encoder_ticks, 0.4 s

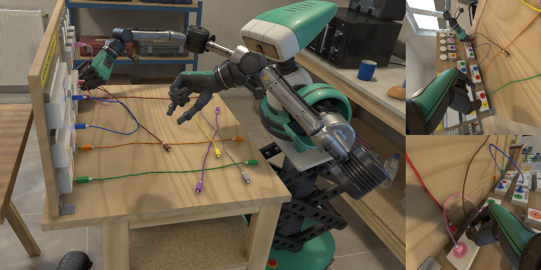R joints 127 42 -98 69 110 -50 -90, 776 -209 61, 75 -17 -64, -1 96 -27, 2, tips 16 33 124, 16 56 125, 6 45 63, -11 43 56, -22 42 51. L joints 117 78 -58 119 94 -69 -40, 550 266 180, 66 24 -71, -35 94 0, 18, tips 16 -24 125, 15 -70 125, 6 -43 74, -10 -40 66, -21 -39 60. Torso joints 89. Base. Camera 715 1016 569, -26 -83 -50, -96 25 9
3488,2525,930,2832,3302,1483,1023,2,16,33,124,16,56,125,6,45,63,-11,43,56,-22,42,51,3375,2941,1391,3401,3118,1261,1592,18,16,-24,125,15,-70,125,6,-43,74,-10,-40,66,-21,-39,60,89,0,0,2048

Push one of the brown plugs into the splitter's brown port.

3486,2522,931,2826,3303,1483,1020,0,17,56,116,20,33,115,6,45,63,-11,43,56,-21,41,51,3375,2939,1390,3400,3118,1261,1592,18,15,-24,125,15,-70,125,7,-43,73,-10,-41,66,-21,-39,60,89,0,0,2048
